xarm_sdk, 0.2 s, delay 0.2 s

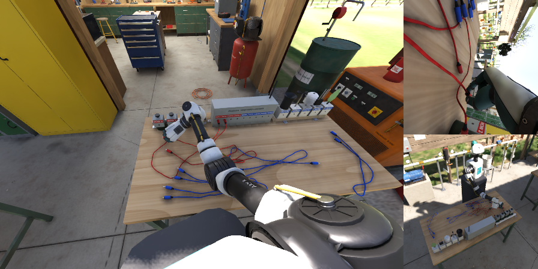R 593 -41 48, 55 47 -69, -65 76 0, 1, tips 10 33 124, 18 55 126, 6 44 64, -10 41 57, -22 41 52. Base. Head -22 48. Camera 73 -32 635, 61 -25 -75, -37 -93 0
arm.set_servo_cartesian([592.6, -41.5, 48.2, -179.8, 46.2, -139.5])
arm.set_gripper_position(11)
arm.move_thumb(10.4, 33.2, 123.8)
arm.move_index(18.0, 55.2, 126.5)
arm.move_middle(6.3, 43.7, 64.2)
arm.move_ring(-9.9, 41.4, 57.1)
arm.move_little(-21.8, 41.1, 51.9)
base.move(0.0, 0.0, 0.0)
head.move(-21.9, 48.0)

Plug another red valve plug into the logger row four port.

arm.set_servo_cartesian([568.2, -34.9, 74.1, -179.9, 46.2, -139.5])
arm.set_gripper_position(0)
arm.move_thumb(15.6, 45.6, 120.6)
arm.move_index(18.6, 41.2, 121.4)
arm.move_middle(6.4, 44.7, 63.0)
arm.move_ring(-9.9, 43.4, 56.1)
arm.move_little(-21.4, 41.3, 51.6)
base.move(0.0, 0.2, 0.0)
